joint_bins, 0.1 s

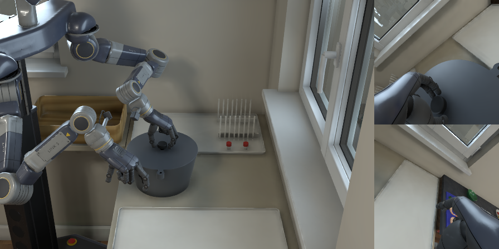R joints 45 48 -54 110 36 -95 20, 503 -197 256, 0 0 -100, 98 17 0, 96, tips 15 -13 123, 24 106 124, 6 106 125, -10 40 66, -21 39 60. L joints 44 66 -101 118 27 -99 98, 433 158 164, 0 0 -100, -90 -44 0, 42, tips 15 -18 124, 24 -74 125, 6 -75 125, -10 -42 57, -22 -41 52. Torso joints 650. Base. Camera 1192 -1251 1206, -36 78 -51, 90 43 1

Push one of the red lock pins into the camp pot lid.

128 128 128 128 128 128 128 255 128 128 128 128 128 128 128 128 128 128 128 128 128 128 128 128 128 128 128 128 128 128 122 128 128 128 128 128 128 128 128 128 128 128 130 128 128 130 128 128 128 128
